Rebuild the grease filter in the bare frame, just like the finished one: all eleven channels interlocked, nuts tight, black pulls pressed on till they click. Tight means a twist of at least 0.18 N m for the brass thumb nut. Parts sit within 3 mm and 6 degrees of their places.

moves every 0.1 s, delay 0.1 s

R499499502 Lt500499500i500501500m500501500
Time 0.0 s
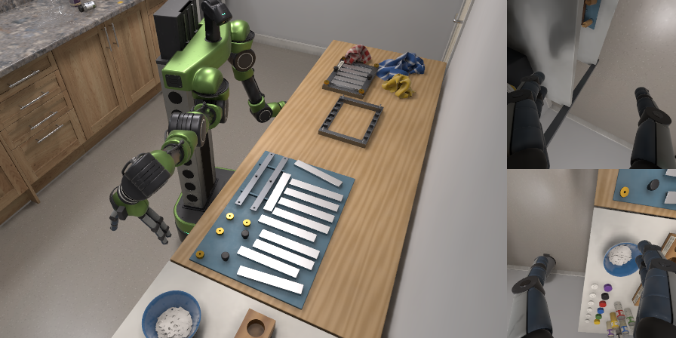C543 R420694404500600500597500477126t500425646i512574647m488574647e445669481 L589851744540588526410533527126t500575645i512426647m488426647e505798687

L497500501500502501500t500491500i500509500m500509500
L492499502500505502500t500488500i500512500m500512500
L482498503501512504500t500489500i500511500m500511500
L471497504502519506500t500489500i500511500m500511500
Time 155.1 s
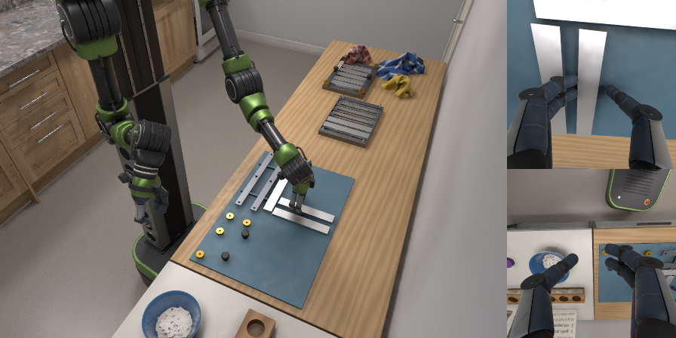C543 R426697420500600500538500593038t500472645i512527647m488527647e385679499 L536745472500600500543500590039t500529645i512473646m488472647e487660527

L500500502
L499501500
L499503499
L498504498
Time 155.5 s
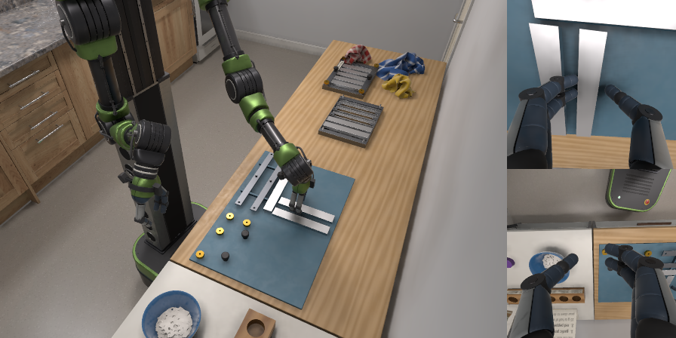C543 R426697421500600500538500593038t500472645i512527647m488527647e385679499 L536746472500600500543500590039t500529645i512472646m488472647e487660527

L498504499
L499503500500500500500
hold
hold
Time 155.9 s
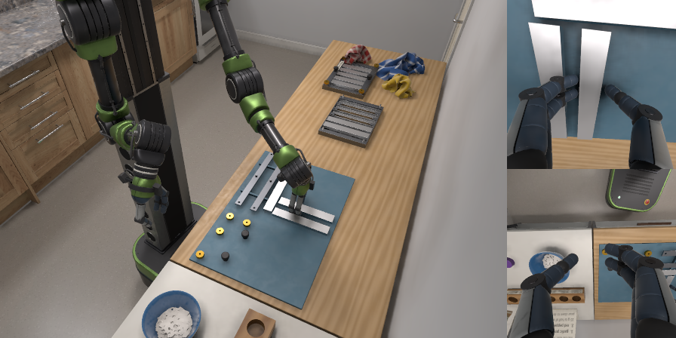C543 R426697420500600500538500593038t500472645i512527647m488527647e385679499 L535747472500600500543500590039t500529645i512473646m488472647e487659526

hold
Lt500496500i500504500m500504500
Lt500495500m500505500
Lt500495500i500504500m500505500
Lt500495500i500504500m500505500
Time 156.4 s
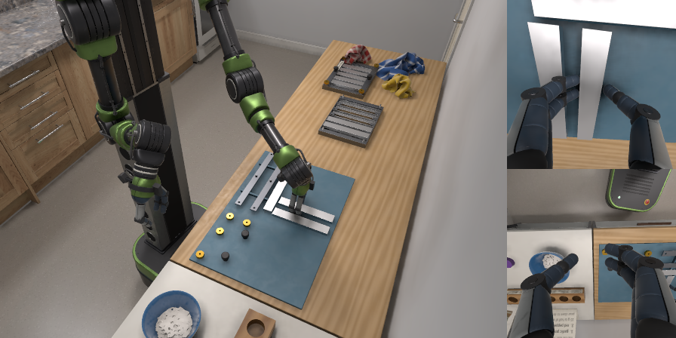C543 R426697420500600500538500593038t500472645i512527647m488527647e385679499 L535747472500600500543500590032t500525645i512475646m488475647e488658525

Lt500495500i500504500m500505500
Lt500500499i500501500m500501500
Lt500494498i500504499m500505499
Lt500488496i500508498m500509497
Lt500483494i500512496m500513496
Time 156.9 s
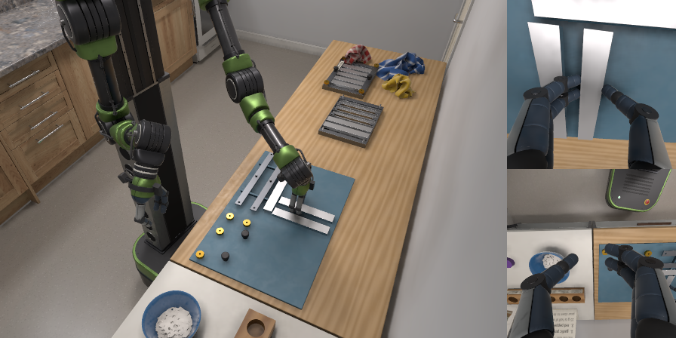C543 R426697420500600500538500593038t500472645i512527647m488527647e385679499 L535747472500600500543500590029t500523645i512477647m488477647e488658525

hold
Li500513496m500514496
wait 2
L499498501
L499496501
L500490502
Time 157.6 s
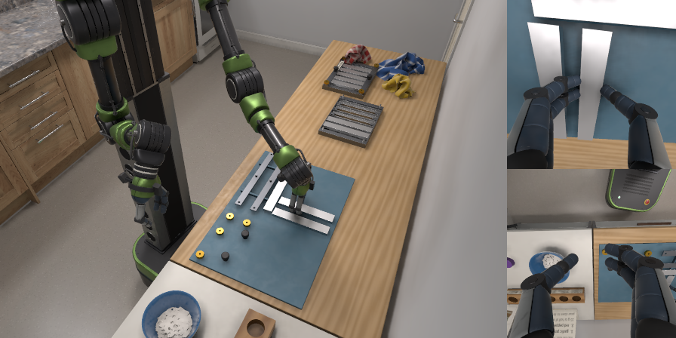C543 R426697420500600500538500593038t500472645i512527647m488527647e385679499 L535747472500600500543500590026t500521645i512478646m488477647e488658526

L501483503
L504476509
L507470517
L514467531499500501500
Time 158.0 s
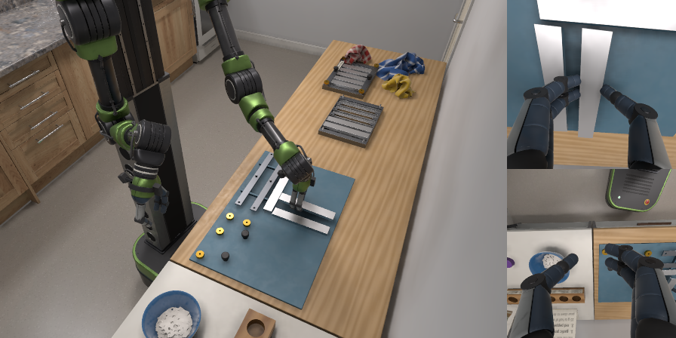C543 R426697420500600500538500593038t500472645i512527647m488527647e385679499 L536742473500600500543500590026t500521645i512478646m488477647e487660528

L520466544498500501500
L526470556497500501500
L530474564497500501500
L532480569497500501500
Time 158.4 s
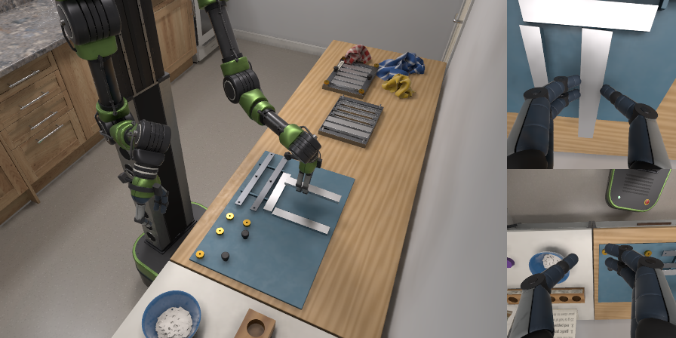C543 R426697420500600500538500593038t500472645i512527647m488527647e385679499 L542732486499600498543502590026t500521645i512478646m488477647e485668539

L533485571498500501500
L533491572498501501500
L534494572498501501500
L534497572497501501500
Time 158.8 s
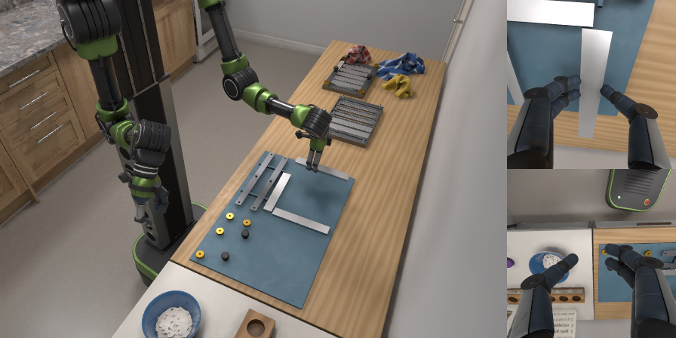C543 R426697421500600500538500593038t500472645i512527647m488527647e385679499 L553728507498600495544506590026t500521645i512478646m488477647e483673552

L534498573497500501500
L534499573497500501500
L534499573497500501500
L534499573498500501500
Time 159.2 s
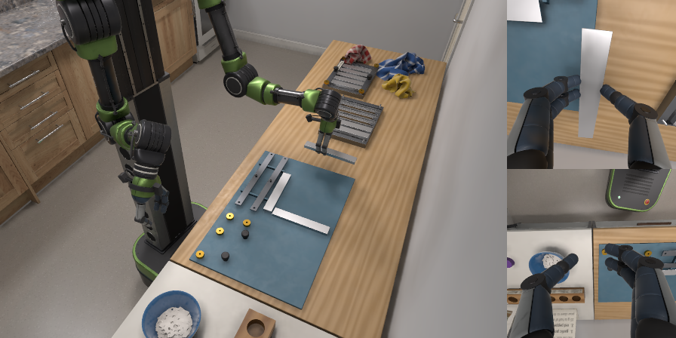C543 R426697421500600500538500593038t500472645i512527647m488527647e385679499 L563728529496599491544510589026t500521645i512478646m488477647e483675562

L534499573498500501500
L534499572498500501500
L534499572497500501500
L534498572497500501500
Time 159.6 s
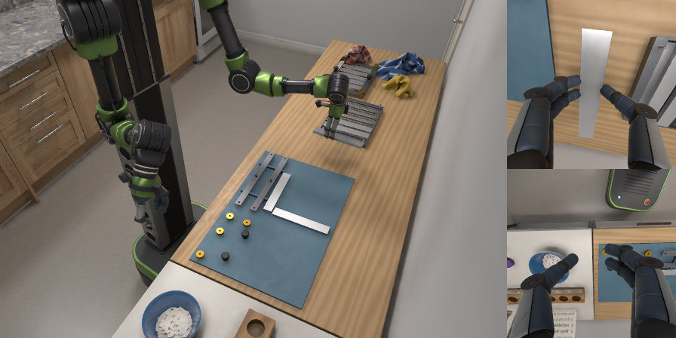C543 R426697421500600500538500593038t500472645i512527647m488527647e385679499 L574728552494599488544513589026t500521645i512478646m488477647e487675568

L534498573497501501500
L534499573497501501500
L534499573
L534499572498500501500t500486496
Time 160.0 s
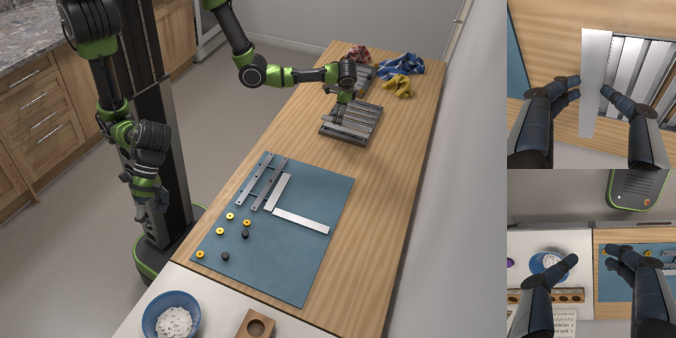C543 R426697421500600500538500593038t500472645i512527647m488527647e385679499 L587728577491598484544518588026t500521645i512478646m488477647e497672576

L533498571498500501500
L530497566497500501500
L526496558
L520496545
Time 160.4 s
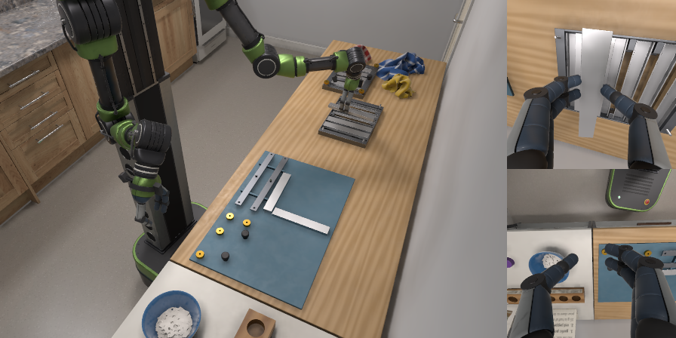C543 R427697421500600500538500593038t500472645i512527647m488527647e385679499 L596728595490598481544521587027t500522645i512478646m488478647e506667581

L513496531499500499500
L507497518
hold
hold
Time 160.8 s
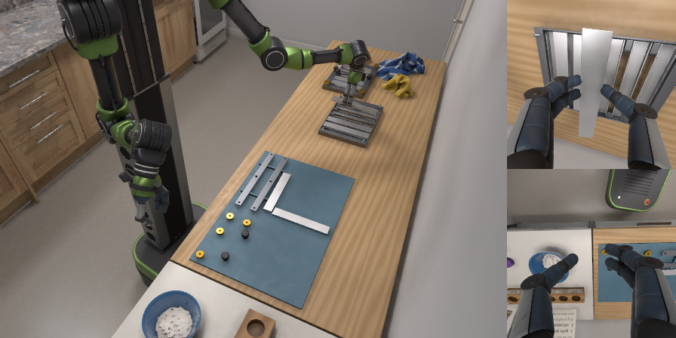C543 R427697421500600500538500593038t500472645i512527647m488527647e385679499 L600727605490597480544523587027t500522645i512478646m488478647e513662587

hold
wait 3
L498498498
hold
hold
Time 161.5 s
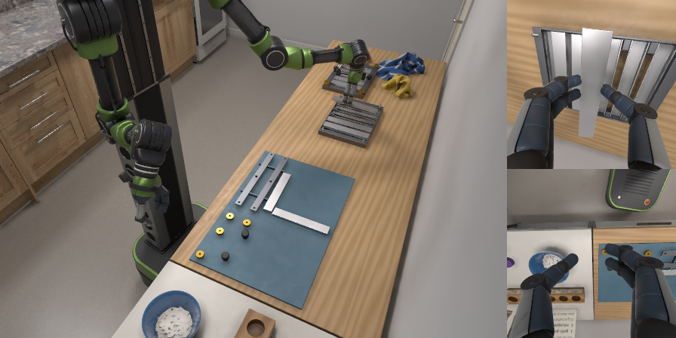C543 R427697421500600500538500593038t500472645i512527647m488527647e385679499 L600727606490597480544522587027t500522645i512478646m488478647e513662587

hold
hold
hold
R499505500e500505499 L498504500e501504500
R499513500e500514499 L498512500e501513500
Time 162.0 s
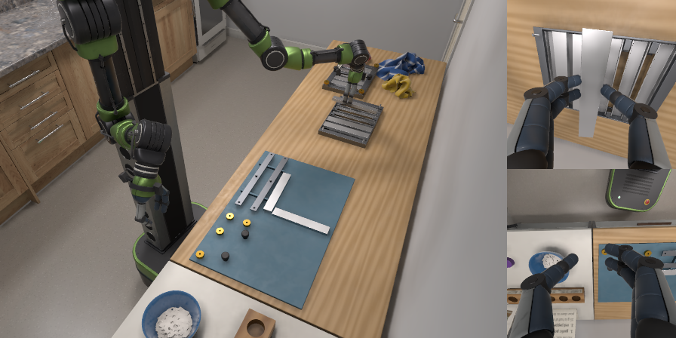C543 R427697421500600500538500593038t500472645i512527647m488527647e385679499 L600727605490598480544522587027t500522645i512478646m488478647e513662587

R498523500e500522500 L498522500e501521500
R498530500e499527501 L499528499e502526500
R498531500e500529500 L499529499e502528500
R499526500e501529498 L499524500e501528500
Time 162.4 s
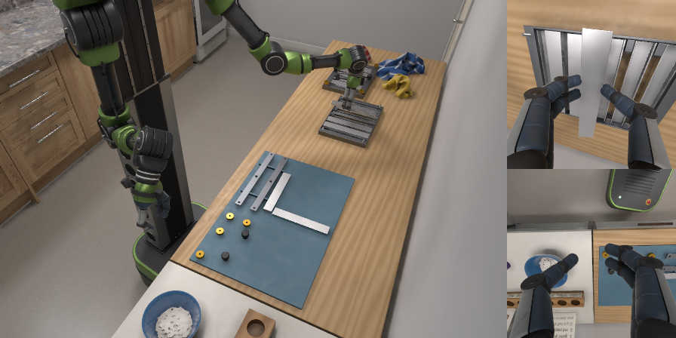C543 R427704421500600500538500593038t500472645i512527647m488527647e385684499 L600734605490597480544522587027t500522645i512478646m488478647e513667587

R499517500e502521498 L499516500e501520500
L498507500
hold
hold
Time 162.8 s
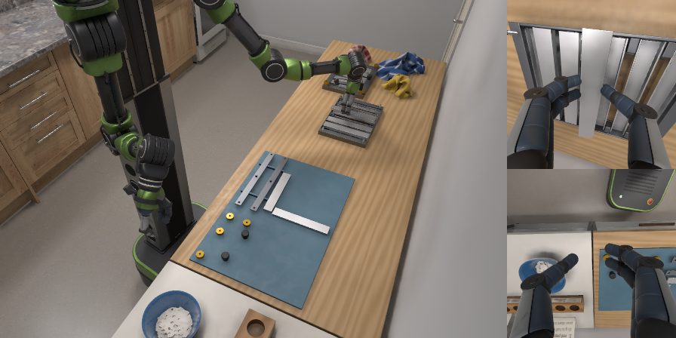C543 R427709421500600500538500593038t500472645i512527647m488527647e385692499 L600739605490598480544522587027t500522645i512478646m488478647e513674587

R498500499
L499499500
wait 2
L500500499499500498500
L501502499498500496500
